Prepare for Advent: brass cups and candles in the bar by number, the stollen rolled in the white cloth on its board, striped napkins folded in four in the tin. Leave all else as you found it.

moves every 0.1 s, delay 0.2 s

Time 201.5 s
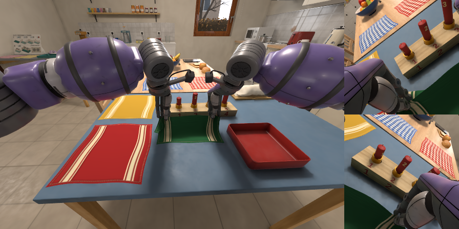C535 R539566347500599486496514599000t515538625i521549625m505548625r487547622e599527283 L494566344500599485503485401000t516462626i526454624m503455625r487453622e429522290

L500503506
hold
hold
hold
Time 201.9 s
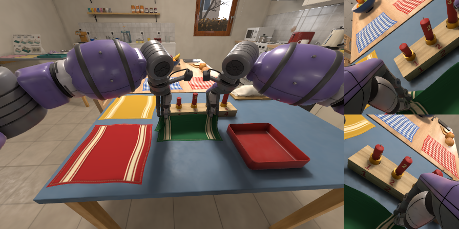C535 R538572349500599484497516599000t515538625i521549625m505548625r487547622e596532284 L494572347500599483502483401000t516462626i526454624m503455625r487453622e429528292

R500502501499500500500 L499502501499499500500
R500504502 L500504502
R500507503498500500500 L500507502499500500500
R500509503 L500509503499500500500
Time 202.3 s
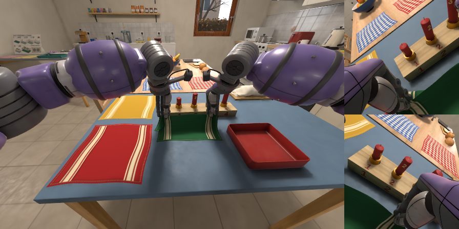C535 R538572349500599483498517598000t515538625i521549625m505548625r487547622e595532284 L494572347500598482502482402000t516462626i526454624m503455625r487453622e430528292

R500511504498500500500 L499511503498500500500
R500512504498500499500 L499512504498500500500
R500513503 L500513503
R500513502 L500513502
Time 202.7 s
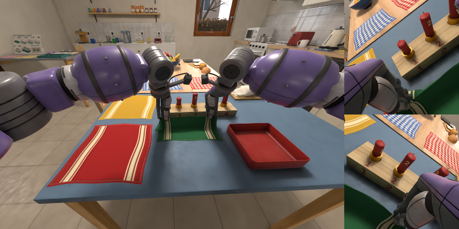C535 R538577351500598480498520598000t515538625i521549625m505548625r487547622e594533285 L494576349501598480502480402000t516462626i526453624m503455625r487453622e431530292

R500512502 L500512501
R500510502 L500509502
R500507501 L499507502
R500505500 L500506501
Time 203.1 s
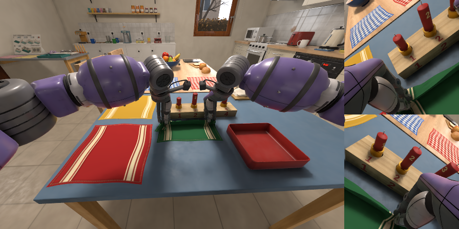C535 R538581352501598480498520598000t515538625i521549625m505548625r487547622e594536285 L494581349500598480502480402000t516462626i526453624m503455625r487453622e431533293

R500504500
hold
hold
hold
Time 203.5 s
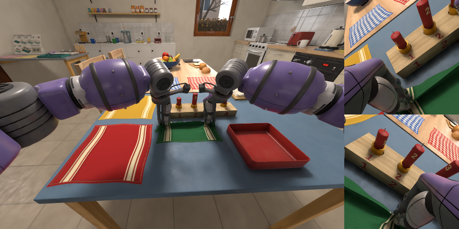C535 R538583352501598480498520598000t515538625i521549625m505548625r487547622e594536285 L494583350500598480502480402000t516462626i526453624m503455625r487453622e431534293

Lt501476490i494508496m501503498r500497500
Lt500492496i496498500m500491501r500492500
Lt499510499i498484501m500480501r499482501
Lt499518500i499480501m500478501r499479501
Lt500520500i499480499m501483499r501486500
Lt500511500i498488499m501491500r501491499
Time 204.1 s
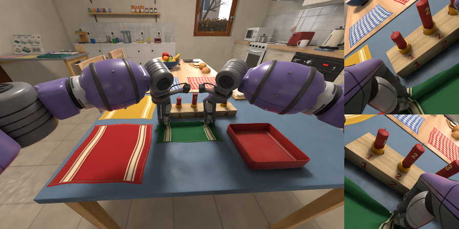C535 R538583352501598480498520598000t515538625i521549625m505548625r487547622e594536285 L494583350500598480502480402006t515464624i523444626m503441625r487441622e431534293

Lt500503500i499496499
Lr500497500
hold
hold
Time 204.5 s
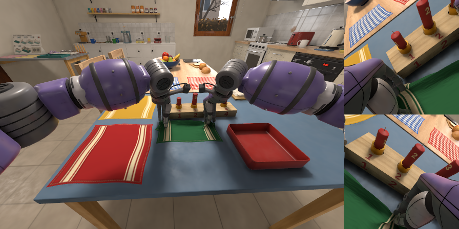C535 R538583352501598480498520598000t515538625i521549625m505548625r487547622e594536285 L494583350500598480502480402035t515478624i521428625m504428625r488428621e431534293

L500499500
L500497500
L500495501
L500492501
L500489500502500500500
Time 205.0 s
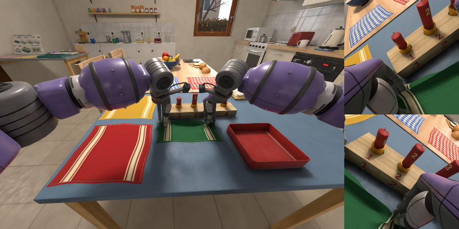C535 R538583352501598480498520598000t515538625i521549625m505548625r487547622e594536285 L494582350500598480502480402035t515478625i521428625m504428625r488428622e431534293

L499484499504500500500e495489498
L498481497505500500500
L498479495505500500500
L498482494504500500500
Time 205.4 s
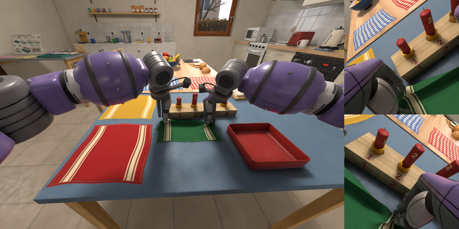C535 R538583352501598480498520598000t515538625i521549625m505548625r487547622e594536285 L494575349500599485502485401035t515478625i521428625m504428625r488428622e429530292

L498487493503500500500
L498493494502500500500
L499497497
hold
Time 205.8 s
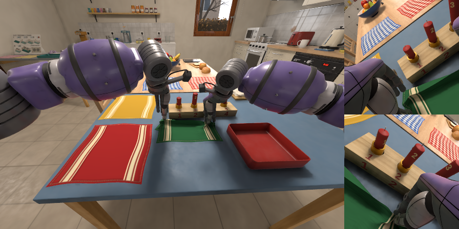C535 R538580349501598480497520598000t515538625i521549625m505548625r487547622e593534283 L492567344501599490502490401035t515478625i521428625m504428625r488428622e426525288

hold
L498507501502500500500
L496513501504500501500
L492516502508499501500
L489515503511499500500
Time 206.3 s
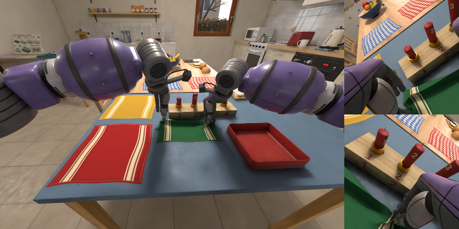C535 R538580349501598480497520598000t515538625i521549625m505548625r487547622e593534283 L492569344500600492502492400035t515478625i521428625m504428625r488428622e425526288

L486515504513499500500
L486514504513499501500e484506493
L488511503512499501500e485506493
L490510502511500500500e487508494
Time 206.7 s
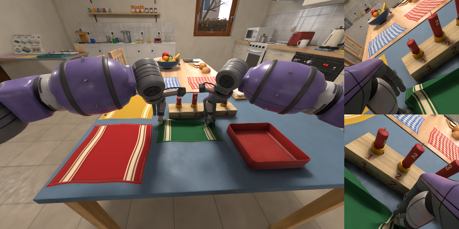C535 R538580349501598480497520598000t515538625i521549625m505548625r487547622e593534283 L487575346500600507504507400035t515478625i521428625m504428625r488428622e418530285

L492511502507500500500
R500500500 L495508502504499500500
L498507501
L500506500
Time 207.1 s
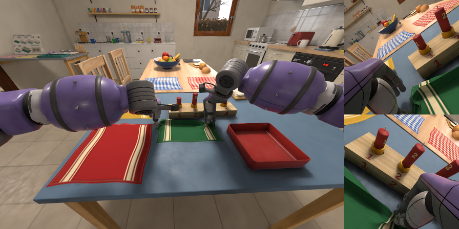C535 R538580349501598480497520598000t515538625i521549625m505548625r487547622e593534283 L483579348499598520504520402035t515478625i521428625m504428625r488428622e415533283

L500504500
L500503500
hold
hold
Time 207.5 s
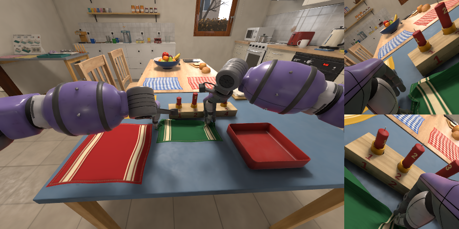C535 R538580349501598480497520598000t515538625i521549625m505548625r487547622e593534283 L483581348499598521505521402035t515478624i521428625m504428625r488428622e415534283

L500502499
L500502498
L500502496t500501500
L500502494
L500502491t500503500
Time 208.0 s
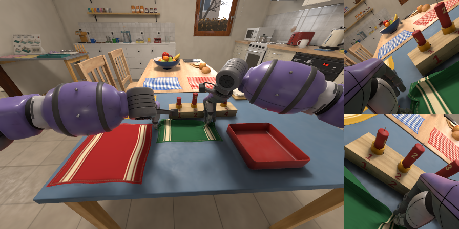C535 R538580349501598480497520598000t515538625i521549625m505548625r487547622e593534283 L483581347499598521505521402033t515476624i521428625m504428625r488428622e414534283

L500501489t500504500
L500501488t500505501
L499501488t500505501
L500501489
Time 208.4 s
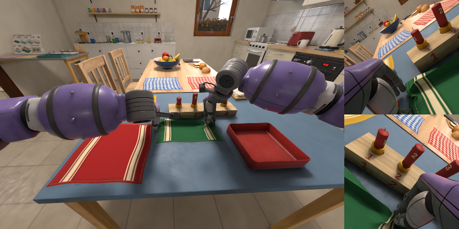C535 R538580349501598480497520598000t515538625i521549625m505548625r487547622e593534283 L483581343499598521505521402033t515477624i521428625m504428625r488428622e413534283

L500502490
L500502493t500504500
hold
hold
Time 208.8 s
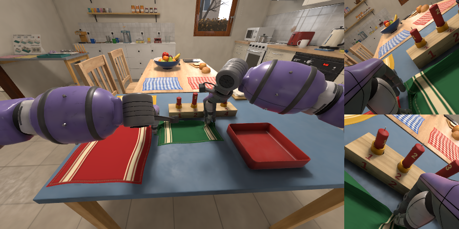C535 R538580349501598480497520598000t515538625i521549625m505548625r487547622e593534283 L483581339499598521505521402034t515477624i521428625m504428625r488428622e412534282

Lt500504501
hold
L500502498
L500502496e499497499
L500502493t499505501
L500502490
L501502488
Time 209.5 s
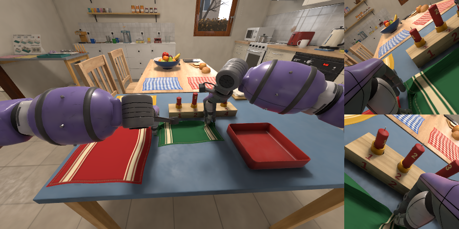C535 R538580349501598480497520598000t515538625i521549625m505548625r487547622e593533283 L483581338499598521505521402034t515478624i521428625m504428625r488428622e412533282

L501502486
L502502486
L501503486
L501503488
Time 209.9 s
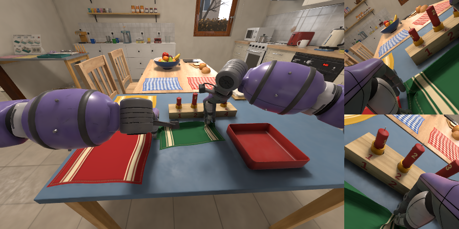C535 R538583352501598480498520598000t515538625i521549625m505548625r487547622e594536285 L484584336499598521505521402035t515478625i521428625m504428625r488428622e411537284

L501503490t500505500
L501503493
L501502495
L501502497
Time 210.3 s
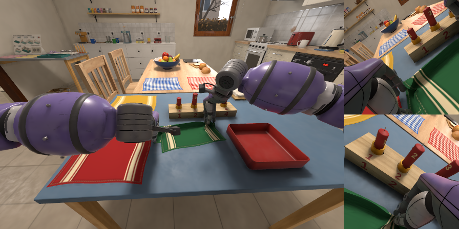C535 R538583352501598480498520598000t515538625i521549625m505548625r487547622e594536286 L484584332499598521505521402034t515477624i521428625m504428625r488428622e411537284

hold
hold
R500501500501500500500t503524490r500501500
R500500499502500501500t502515494i499494497m499501499r500507501
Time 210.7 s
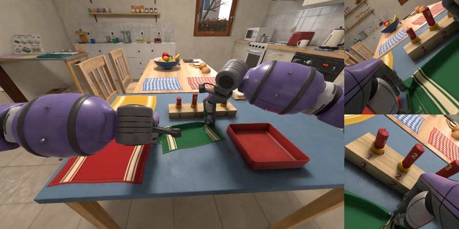C535 R538583352501598480498520598000t515538625i521549625m505548625r487547622e594536285 L484584331499598521505521402035t515478624i521428625m504428625r488428622e411537284

R500499499504500501500t501497498i500510501m499515501r499516501
R500498498505500500500t500484500i500520501m499520502r499523500
R499496498505499500500t501481500i499520500m500516500r500518500
R497493498505498500500t500485501i500516500m500512500r501511499
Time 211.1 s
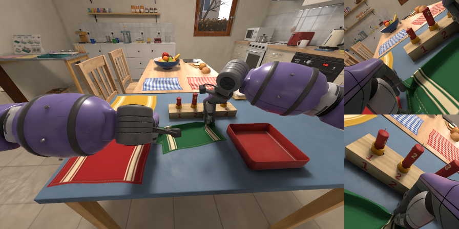C535 R538583352500599484498516599001t515538623i521554626m504556625r487557622e595537284 L484584331499598521505521402035t515478624i521428625m504428625r488428622e411537284

R493490497506497501500t500494500i500506499
R489488495507496501500t500499500m500504500
R483490494506495500500
R477492494505495500500
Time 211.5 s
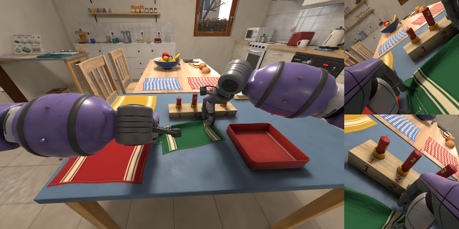C535 R536580351500600492494508599036t515521624i521572625m504572626r487572621e597536283 L484584331499598521505521402035t515478624i521428625m504428625r488428622e411537284

R473496495504495500500
R472498495503495501500
R472500495502495501500 Lt500504501
R473501495501495500500
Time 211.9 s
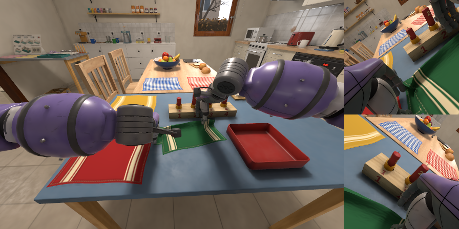C535 R527577349500600499487501599036t515521624i521572625m504572625r487572621e594536285 L484584331499598521505521402035t515479624i521428625m504428625r488428622e411537284

R473501495501495500500
R475502495501495501500
R479503496501497501500
R483504497e490498506
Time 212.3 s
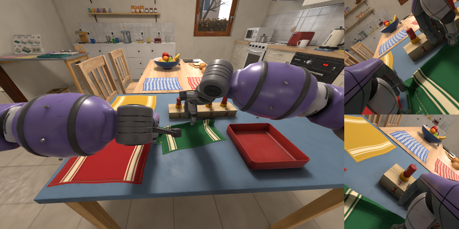C535 R516577347500600501480499598036t515521624i521572625m504572625r487572621e588536289 L484584331499598521505521402035t515479625i521428625m504428625r488428622e411537284

R487504498 Le499498500
R492504499
R496502500
hold
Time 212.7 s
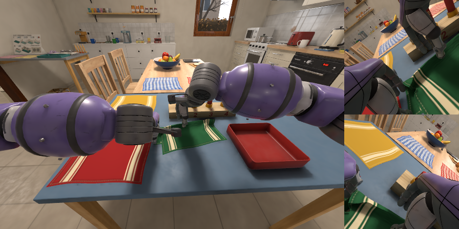C535 R509578345499600501479498598036t515521624i521572625m504572625r487572621e585535291 L484583331499598521505521402035t515479625i521428625m504428625r488428622e411536284

Lt500503500
hold
R500501500
R500504499
R499507499
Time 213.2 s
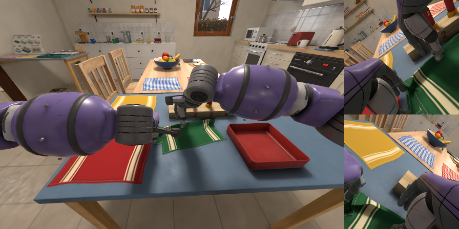C535 R508579345499600501479498598036t515521624i521572625m504572625r487572621e584536291 L484584331499598521505521402035t515478624i521428625m504428625r488428622e411536284

R499509499
R498509499
R498508499
R499506500
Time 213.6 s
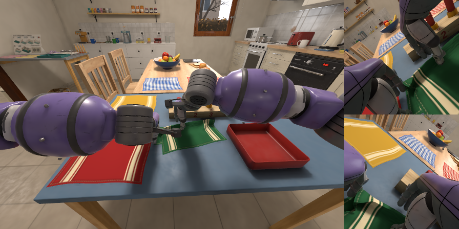C535 R508582345499600501479499598036t515521624i521572625m504572625r487572621e584537291 L484584331499598521505521402035t515478624i521428625m504428625r488428622e411536284

R499504500
R500503500
hold
hold
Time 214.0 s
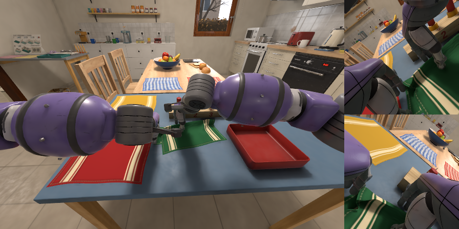C535 R507584345499600501479498598036t515521624i521572625m504572625r487572621e584538291 L484584331499598521505521402035t515478624i521428625m504428625r488428622e411536284

hold
Rt500505500i500496500m500495500r500495500
hold
Rt500505500i500496500m500495500
Rt500504500i500496500m500495500r500495500 Lt501503501
Rt500504500i500496500m500495500
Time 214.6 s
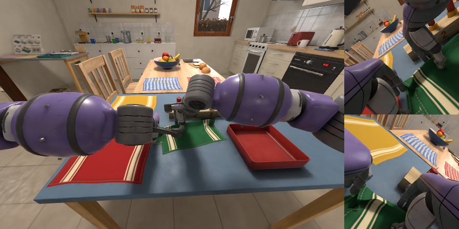C535 R508584345499600501479498598028t515525624i521569625m504568625r487568621e584538291 L484584331499598521505521402035t515478624i521428625m504428625r488428622e411536284

Rt500504500i500496500m500495500r500495500
Rt500504500i500496500m500495500r500495500
Rt500504500i500496500m500495500r500495500
Rt500504500i500495500m500495500r500495500
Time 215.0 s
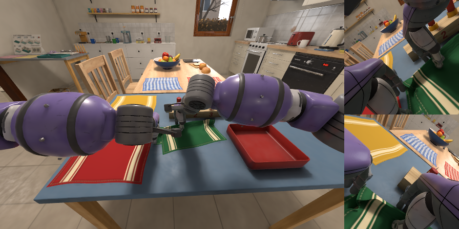C535 R508584345499600501479498598018t515530624i521564625m504562625r487563621e584538291 L484583331499598521505521402035t515478625i521428625m504428625r488428622e411536284

Rt500504500i500495500m500495500r500495500
Rt500504500i500495500m500495500r500495500
Rt500504500i500495500m500495500r500495500
Rt500504500i500495500m500495500r500495500 Lt501503500
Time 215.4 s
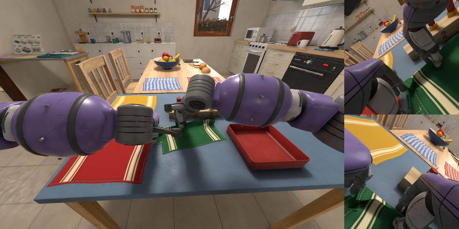C535 R508584345499600501479498598007t515535624i521558625m504556625r487557621e584538291 L484583331499598521505521402035t515478625i521428625m504428625r488428622e411536284

Rt500504500i500495500m500494500r500495500
Rt500505500i500495500m500494500r500495500
Rt500505500i500494499r500496500
Rt500507499i500494498m500497499
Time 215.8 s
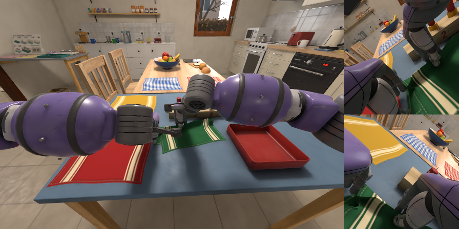C535 R508584345499600501479498598000t515538625i521553626m504550626r487550622e584538291 L484584331499598521505521402035t515478624i521428625m504428625r488428622e411536284

Rt500506498i499496498m500497498 Lt500503500
Rt500511496i499493497m501496497
Rt501516494i498490496m501494497
Rt501518494i499488496
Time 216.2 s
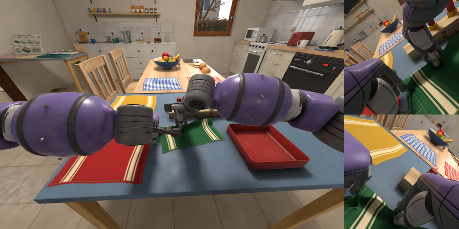C535 R508584345499600501479498598000t515539625i521552626m503548626r487547622e584538291 L484584331499598521505521402035t515478624i521428625m504428625r488428622e411536284

Lt500502500r500502500
Lt500496500i500502500m500502500r500505500
Lt501491499i500504499m500503499r500505500
Rt501519493 Lt501488498i500506499m500504499
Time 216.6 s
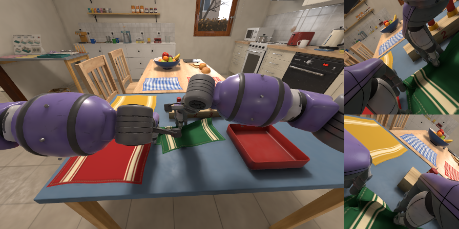C535 R508584345499600501479498598000t516539625i522551626m504548626r487547622e584538291 L484584331499598521505521402035t515478624i521428625m504428625r488429622e411536284

Lt500503501i500498501m500498500r500496500
Li500496501
hold
Lt499507501
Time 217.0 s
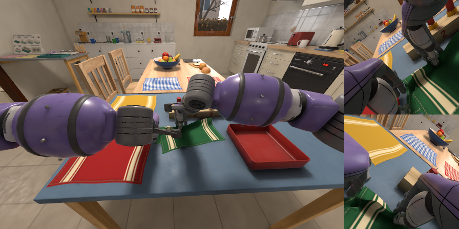C535 R508584345499600501479498598000t516539625i522551626m504548626r487547622e584538291 L484584330499598521505521402026t516472623i521431625m504430625r488430622e411537284

hold
R499501501 Lt499507500
R498501502 L500502499
R497501503500501500500 L500502498t500507500
R497500504500502500500 L500502497t500506501
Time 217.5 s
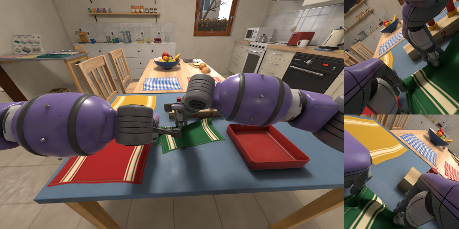C535 R507584345499600501479499598000t516539625i522551626m504548626r487547622e583538292 L484584331499598521505521402033t515477624i521428625m504428625r488428622e411536284

R496500506500502500500 L500502497
R495500507500502500500 L501502496
R494500508499503500500 L501502495
R494500508499503500500 L501502495
